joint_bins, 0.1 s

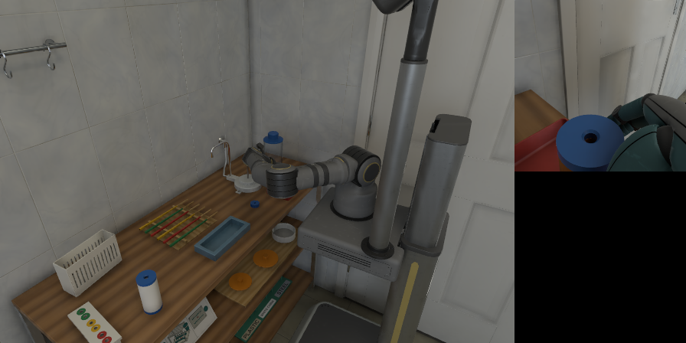R joints -60 87 -78 108 36 67 145, 395 -153 91, 24 -62 -75, -94 -35 -1, 46, tips 13 8 105, 18 66 105, 3 67 105. Torso joints 566. Base. Camera -166 954 783, 47 -74 -48, -85 -52 -2

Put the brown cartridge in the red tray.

128 128 128 128 128 128 128 153 128 127 128 128 129 128 128 129 128 128 128 128 128
